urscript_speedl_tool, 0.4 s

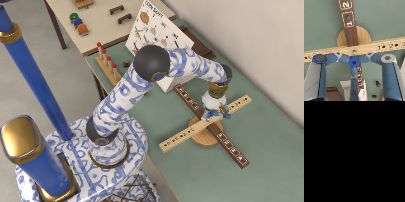R 222 960 622, -1 100 0, -99 -1 13, 23, tips 0 -21 132, 17 9 132, -17 9 132. Base. Camera 1103, -2 81 59, 100 2 0

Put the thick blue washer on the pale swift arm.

speedl(in_tool([-0.006, 0.001, 0.046, 0.00, -0.04, 0.00]), a=5)
rq_move(240)
set_thumb([0.000, 0.000, 0.000])
set_index([0.000, 0.000, 0.000])
set_middle([0.000, 0.000, 0.000])
set_base([0.000, 0.000, 0.000])
